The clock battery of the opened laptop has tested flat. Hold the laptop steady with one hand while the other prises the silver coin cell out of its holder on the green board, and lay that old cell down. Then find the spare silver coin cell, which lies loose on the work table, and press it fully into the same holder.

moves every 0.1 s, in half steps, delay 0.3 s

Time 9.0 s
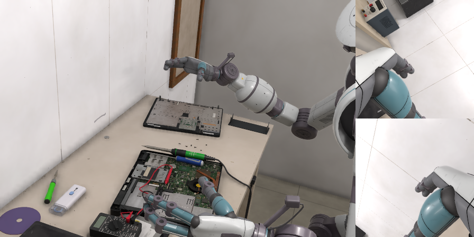C527 R517635612459494409411481541119t521486652i530630654m506630655e663700649 L512630414438492578578503562119t521513652i530370654m506370654e637720424

hold
Ri499500500m500498500
R500500500i497500500m500476498 L500500500
Ri494500500m501446482
Ri493500499m502433454
Rm502450448
Rm502477462
Rm501494484
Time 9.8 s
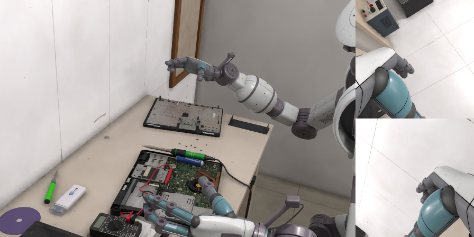C527 R517635612460494409411481541096t521486652i524628653m506577636e663700649 L512630414438492578578503562119t521513652i530370654m506370654e637720424

Rm501498492
Ri499499500m500500494
R496500491502500499500t500503501i499496500 L500502508496502501500t500497501i500503501m500504500
R489498479507500498500t500507501i499493500 L501502521491504502500t500496501i500505501m500505500
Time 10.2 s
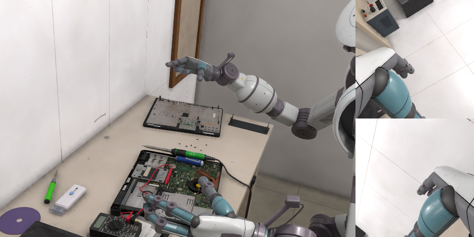C527 R517635612460494409411481541083t521486652i522625654m508554598e663700649 L512630414438492578578503562119t521513652i530370654m506370654e637720424

R480496464514500495500t500510501i500493499 L502504533485506502500t500496501m500505500
R469498453520500493500t500511501i500493499 L501506546480508505500t500496501i500505500m500505500
R463498443523502489500t500510500i500493499 L503506554476508506500t500494500i500504500m500505500
R459498434526502488500t500511500i500492500 L503510561472510505500i500504500m500505500
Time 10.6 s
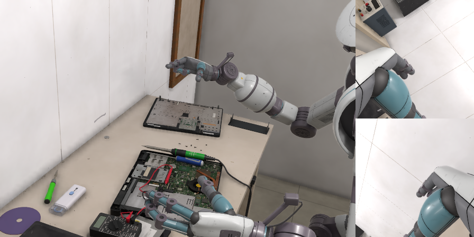C527 R515635608460499409410481540072t522493653i521616655m508555593e660698651 L513631418441496580580508559114t522510653i530375655m506374654e638720423

R462498431528500488500t500511500i500490497 L505512561471512507500t500496500i500504500m500505500
R462500429530500489500t500510499i501489491 L505514561471512507500t500496500i500504500m500505500e504496491
R466502430530502489500t500510493i502489485 L504514559471512507500t500495500i500504500m500505500e502494490
R468502430528502488500t502511487i503491484 L504516559469512507500i500504500m500505500e503492486
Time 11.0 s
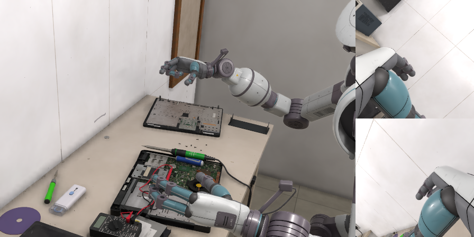C527 R507636594460519410409481536054t522506653i521606654m508555593e649689655 L514634432447510584583523550103t522504653i530381655m506380654e640719422

R472504431528500488500t502510483i502491489 L505518555469512507500t500496500i500504500m500505500
R476506432530500489500t502506487i502491495 L503520552472512505500t500496500i500504500m500505500
R480508433530502489500t500506492i501490499e437472480 L498522549472512505500t500495500i500504500m500505500
R482510434528502488500t500508496i501490500e437472478 L495524544471510507500i500504500m500505500
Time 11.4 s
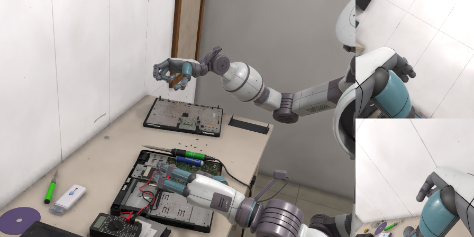C527 R500638579462541417407481533032t524520642i524592636m508555593e635683652 L515638444453527584585538536092t522499653i530386655m506386654e641718419

R485514436528500488500t500510498i501495500e439468479 L494526540471512507500t500496500i500504500m500505500
R491516438530500489500t500508499i500495500 L496526540471512507500t500496500i500504500m500505500
R495518439530500489500t500507500i500497500 L499526543471512507500t500496500i500504500m500505500
R498520442528500488500t500505500i500499500 L503526544472510505500t500496500i500504500m500505500
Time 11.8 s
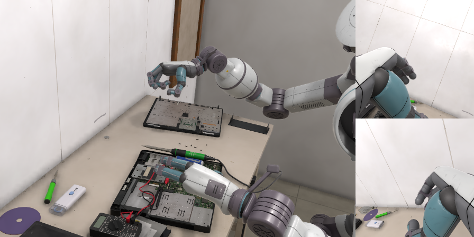C527 R496641565466561428406482529018t524529633i526580635m508554593e622677648 L515644454458542580585548519082t522494653i530391655m506393654e640715414

R502524443528500488500t501501499i501494498m500500498 L504526542470510505500t500496500i500504500m500505500
R506526444528500488500t500497500i500499500m500500499 L504526540469512507500t500496500i500505500m500505500
R509526447530502489500t500501500 L504526540471512507500t500496500i500505500m500505500
R513528450530502487500t500501500i500501500m500500501 L507526539471512507500t500496500i500505500m500505500e488484481
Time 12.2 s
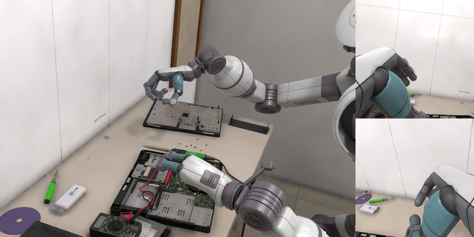C527 R496647553472577443405484526009t524536633i526578635m508554593e610669643 L515651464462558572584555501072t522489653i530396655m506399654e639711409

R516530454528500486500t501507498i501494497m500500498 L507526537471510507500t500496500i500505500m500505500
R519532455528500488500t500501500i500501500m500500501 L506526534472510505500t499496500i500505500m500505500
R525532459528500488500t500501500i500501500 L504524532472512505500t499496500i500505500m500505500
R526532461528500488500t499500501i499504502e463448484 L505524530471512507500t500496500i500505500m500505500
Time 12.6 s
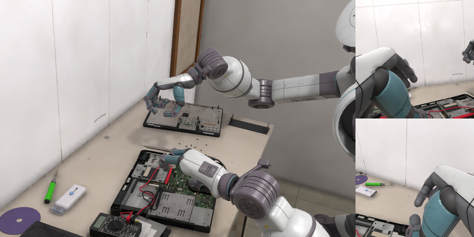C527 R499654543479590461404488524007t524537633i527575634m508554592e601662637 L516657472464570561580557481061t522485653i529402655m506405654e637708404

R528532464528500488500e463428493 L507526531469512507500t500496500i500505500m500505500
R533532469528500488500e463424491 L507524529469510507500t500495500i500506500m500505500
R534536471528500488500e466424489 L506526524471510507500t500495500i500506500m500505500
R533544475526500488500e468420488 L506534524472512505500t500495500i500506500m500505500
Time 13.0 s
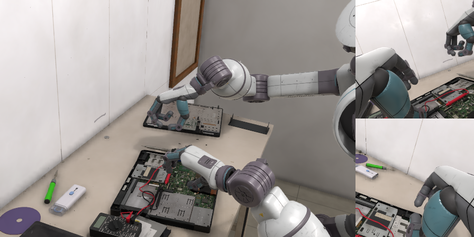C527 R505661535486597481403491522007t524539633i526577635m508554593e593652634 L518663478465581547575554461050t521480653i529408655m506411654e634702397

R525550482519500490500e477432492 L505544520478510505500t500495500i500506500m500505500
R514554493510500494500e490468498 L503554511487506503500t500495500i500506500m500505500
R506546500 L503552505494502500500t500495500i500506500m500505500
R500534500500498498500 L501540502t500495500i500506500m500505500
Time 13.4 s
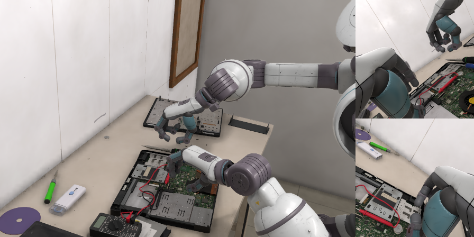C527 R512671531493600500402494521007t524539633i526577635m508554593e587636631 L519671483464588533568548445038t521474653i529415655m506417654e631697392

R500520500 L500524500t500495500i500506500m500505500
R500508498500500500500 L500508500500500500500t500495500i500506500m500505500
L500500500t500494500i500506500m499505500
R500500500 Lt500494500i500506500m499505500
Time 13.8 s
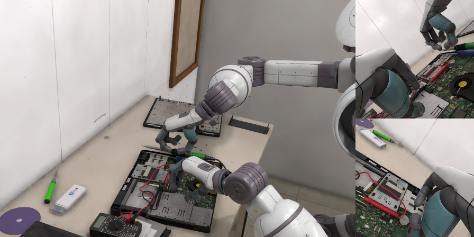C527 R512679531495600501402495520007t524539633i526577635m508554593e587637631 L519680483464588530568547443026t522469653i529422655m506423655e636699394

Lt500494500i501506500m500505500
Lt500494500i501506500m500505500
Lt500494500i500506500m500505500
Lt500494500m500505500
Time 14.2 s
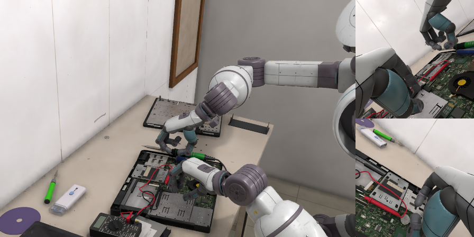C527 R512679531495600501402495521007t524539633i526577635m508554593e587637631 L519680483464588530568547443012t522462653i530430655m505429655e636699394

Lt499494500
R500504500 L500504500t499494500
R500516502 L500512500t500494500
R498526501 L500518500t500496499i500502499m500501499
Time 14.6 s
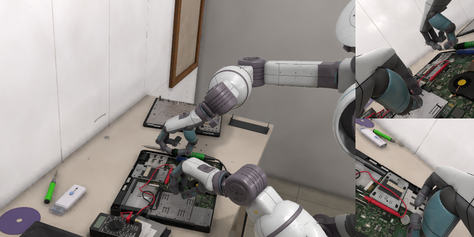C527 R512679531495600501402495521007t524539633i526577635m508554593e587637631 L519680483464588530568547443000t521454654i530435655m506435655e636699394

R498534501 L500522500t501488496i500508497m500504498
R498536501 L500524500t501488495i500509496
R499536504 L500522500t501489496
R499532504 L500520500t501498499i500503499m500499500
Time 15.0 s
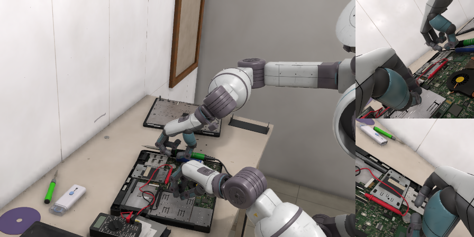C527 R512684531495600501402495520007t524539633i526577635m508554593e587639631 L519684483464588530568547443000t521450653i530436655m506437654e638700394

R500526502 L500516500t500499500i500501500m500499501
R500520500 L500518500t501497499i500504499m501500500
R498514500 L498522500t502485494i499514494m501505498e510508509
R498510500 L496526501t504475487i498522489m501510494
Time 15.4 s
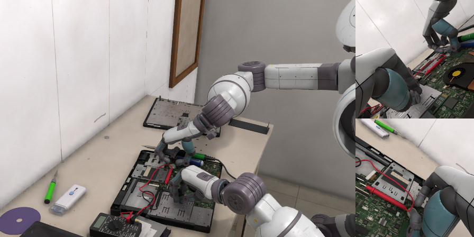C527 R512691532495600501402495521007t524539633i526577635m508554593e589643632 L519687483464588530567547443000t521447652i530434655m506437654e640701395

R498510500i500501500 L495526503t504474486i498523488m500511494
L495524503t504477487i498522489
Lm501509496
Ri500501501 Lt505479489m502509496
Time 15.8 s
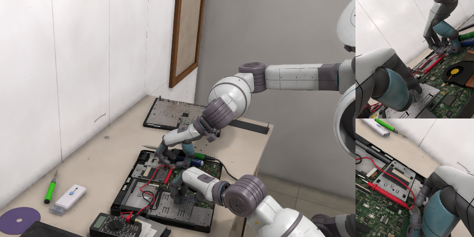C527 R512692532494600501402494521007t524539633i526577635m508554593e589643632 L520688483464588531567547443000t520441649i531434655m506437653e642701396

Li503524489
Rt501499501 Lt506478490
Rt500503501 Li503525489
Rt500504501 Lt506477490
Rt500504500 Li502525489
R496508499t500501499i500498500m500500499
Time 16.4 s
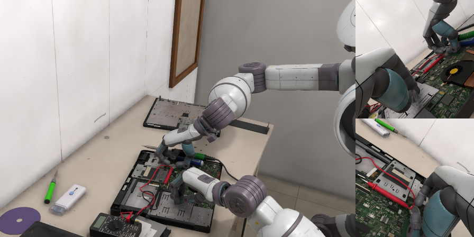C527 R512692532494600501402494521006t524539633i527578635m508554593e589643632 L520688483463588531567548443000t519442648i526432655m505438653e642702396

Rt501507496i501492497m500500497 Li499526488
R496508501t502513493i502487494m500499496 Lt506477489
Rt502515493i502486494m500500496
R496508501501500496500m500500496
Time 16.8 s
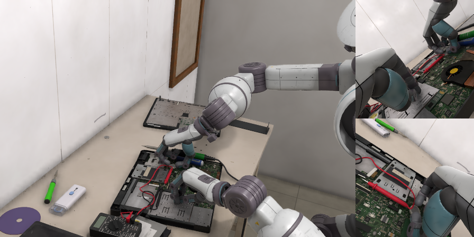C527 R512692532494600501402494521005t524540633i526578635m508554592e589643632 L520688483463588531567548443000t519441649i528432655m505437653e642701396

R496508499499500496500m500500496 Li497524489
R496508499499500496500i503486493m500500496
R496508501499500496500t502516492m500500496 Li497524489
R496508499500500494500
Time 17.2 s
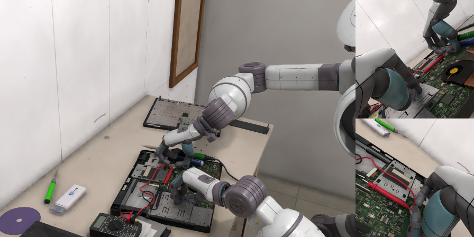C527 R512692532495600501402495521005t524540634i526577635m508554587e589643631 L520688483463588531567548443000t520440649i531434655m505437653e642702396

R496506499m500500496
R496504499
R496502499m500501497
R496500499
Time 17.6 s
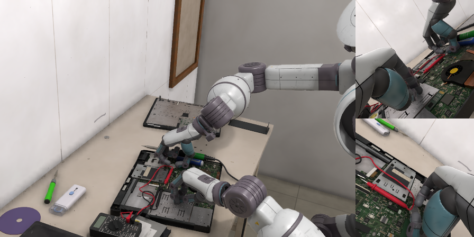C527 R512692532497600500402497521004t524541634i527576634m508554583e588643631 L520688483463588530567548443000t520440649i531434655m505437653e642702396

R496498499
R496494499
R498492500t502516492i502487495m500501499
R498490500i502487494
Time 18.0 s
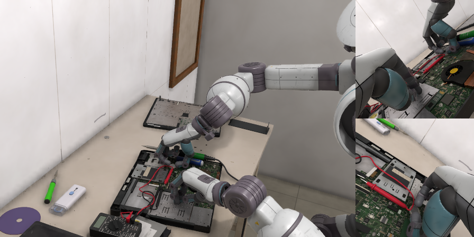C527 R512692532498600500402498521004t524541634i527575634m508555580e588643631 L520688483463588530567548443000t520440649i530434655m505437653e642702396

R498494500t502514493i502488495
Rt501510495i501491496m500500499
Rt501507497i500494498
Ri500494497
